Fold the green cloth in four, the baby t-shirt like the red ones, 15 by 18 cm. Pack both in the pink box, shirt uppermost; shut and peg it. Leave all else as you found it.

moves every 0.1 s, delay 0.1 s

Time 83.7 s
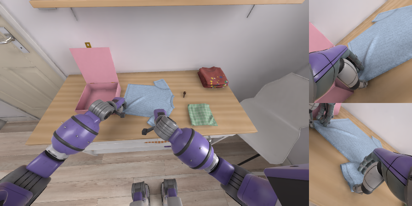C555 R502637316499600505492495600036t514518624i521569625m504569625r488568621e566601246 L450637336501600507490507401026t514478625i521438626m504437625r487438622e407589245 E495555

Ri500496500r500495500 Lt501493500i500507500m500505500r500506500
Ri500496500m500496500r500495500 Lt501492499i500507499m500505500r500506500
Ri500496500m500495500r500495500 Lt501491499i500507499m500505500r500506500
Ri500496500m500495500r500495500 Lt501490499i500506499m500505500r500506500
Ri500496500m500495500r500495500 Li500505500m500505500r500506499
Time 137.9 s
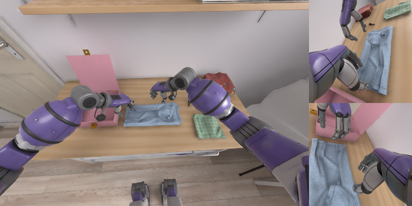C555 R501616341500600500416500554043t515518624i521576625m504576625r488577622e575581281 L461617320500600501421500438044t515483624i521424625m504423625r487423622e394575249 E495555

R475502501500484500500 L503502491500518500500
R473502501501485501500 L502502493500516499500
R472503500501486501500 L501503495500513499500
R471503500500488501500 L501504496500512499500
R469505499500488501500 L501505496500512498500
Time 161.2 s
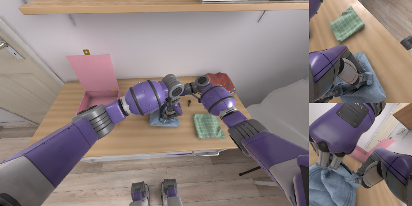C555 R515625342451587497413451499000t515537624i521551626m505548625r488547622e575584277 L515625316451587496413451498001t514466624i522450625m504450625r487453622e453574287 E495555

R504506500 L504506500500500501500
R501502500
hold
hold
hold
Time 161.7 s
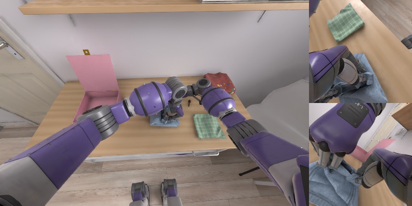C555 R516627342451587496413450499000t515537624i521551626m505548625r488547622e575584278 L517628316450587496413450498001t514466624i522450625m504450625r487453622e455574287 E495555

hold
hold
hold
hold
hold
hold
hold
hold
hold
hold
hold
hold
hold
R500500500500500501500
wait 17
R501499500500500498500t505541478 L502499500500500498500t506457477
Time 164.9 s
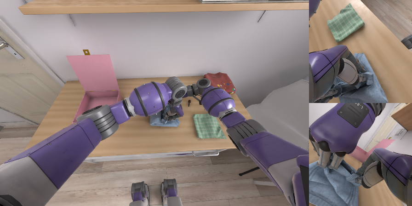C555 R516627342450586496414450499000t515537624i521551626m505548625r488547622e575584278 L517628316450587496413450498001t514466624i522450625m504450625r487453622e455574287 E495555

R503499501500500495500t504533484i497480490m500493495r499505500 L503499500500500496500t505465483i497519490m501508495r500496500
R504498501500500493500t501510496i499500499m499509500r499514501 L504499500500500494500t502487495i499499498m500493499r499485501
R506498500501500491500t500488501i499518500m499523502r499526502 L506499501501500491500t501509500i499481500m500484500r499475502
R510499500501500488500t499482501i499520500m500519500r500517500 L510499501501500488500t501515500i499480500m500480500r500482500e489504497
R514500501501500486500t500479501i499521498m500516499r501508498 L513500501501500486500t501518501i499479499m500482500r501491498
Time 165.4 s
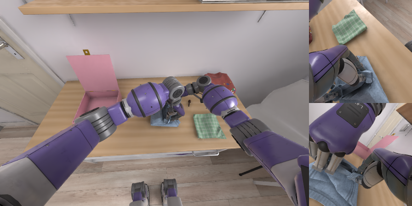C555 R519627342462593497407462498021t515530624i521565626m504566627r486569623e578582278 L520627316462592497408462498020t515471624i521436625m504436625r486431623e451576285 E495555

R516500501501500485500t500490500i500509499r501504498 L515500501501500484500t500509500i500491499m500491500r501496498
R517500501501500484500t500498500i500502500m500503500 L516501501501500484500t500502500i500498500m500498500
R516501501501500486500 L516501500501500486500
R517500501501500487500i500498500e511489503 L517501500501500487500
R517500501501500489500t500501500 L517501501501500488500
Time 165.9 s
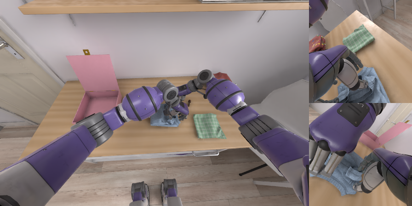C555 R529627342488599499401487498037t515521625i521573626m504573626r487572621e584578279 L529628317487599499401487498037t515479624i521427625m504427625r487427621e449581281 E495555

R517500501501500489500 L517501501501500489500
R515499500501499492500 L516499500501500492500
R514494501501500495500 L515494501501500495500
R512490501500500498500 L513489501
R512485501 L510485501500499499500
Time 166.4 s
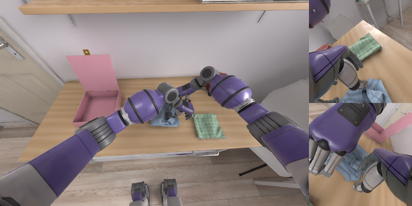C555 R537625343500600500400500498036t515521625i521572625m504573626r487573621e588574279 L538626317499600500400499498037t515479624i521427625m504427625r487427621e452582280 E495555

R512485501500501500500 L506485500500497499500
R512487501500502500500 L502487499500494500500
R513488501499503500500 L500488498500493500500
R514487502499503500500 L499488498500493500500
R514488502500503500500 L499488497500493500500
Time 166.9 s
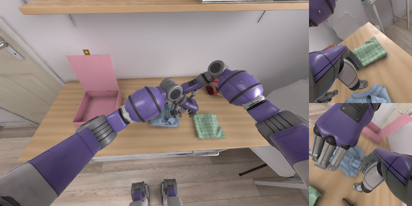C555 R543618343500600500400500501036t515521625i521572625m504573626r487573621e592571278 L539619317500600500401500489037t515479624i521427625m504427625r487427621e452581281 E495555

R514488502500503500500 L498488496500492500500
R514489501500503500500 L497489495500493500500
R515489502 L496489494500493500500
R516490502500502500500 L495490493500493500500
R515490503500503500500 L494490493500493500500
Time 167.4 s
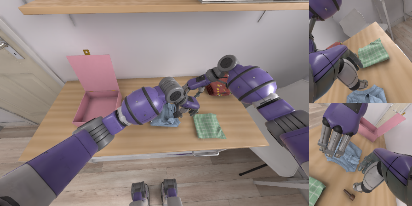C555 R551612344500600500400500506036t515521625i521572625m504573626r487573621e596568277 L538613314500600500403500475037t515479624i521427625m504427625r487427621e449583279 E495555

R516490503500503500500 L492491492500493501500
R515491503500503500500 L491491492500493501500
R510495501 L494495494
hold
hold
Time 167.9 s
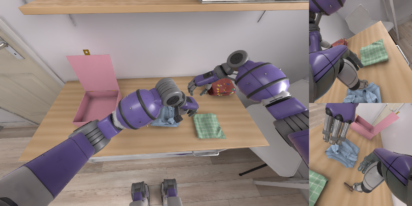C555 R557609345500600500400500510036t515521625i521572625m504573626r487573621e599566276 L534609311500600500406500467037t515479624i521427625m504427625r487427621e446584278 E495555

hold
hold
hold
R499500500
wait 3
R489500497499499499500t500495500i500506500m500505500r500506500 L496500503500501498500t500506500i500494500m500494500r500494500
